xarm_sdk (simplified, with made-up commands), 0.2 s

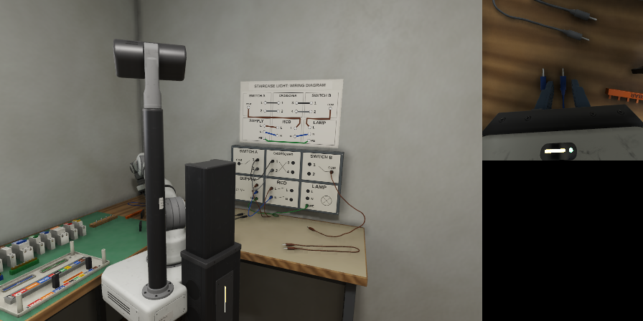R 673 -348 31, -33 -19 -93, -49 87 0, 32. Base. Camera -730 605 556, 61 -78 -16, -79 -62 2
arm.set_servo_cartesian([673.1, -348.4, 31.2, -179.8, -22.3, -150.6])
arm.set_gripper_position(248)
base.move(0.0, 0.0, 0.0)

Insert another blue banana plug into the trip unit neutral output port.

arm.set_servo_cartesian([673.8, -347.5, 18.9, -179.8, -22.3, -150.5])
base.move(-0.1, 0.0, 0.0)
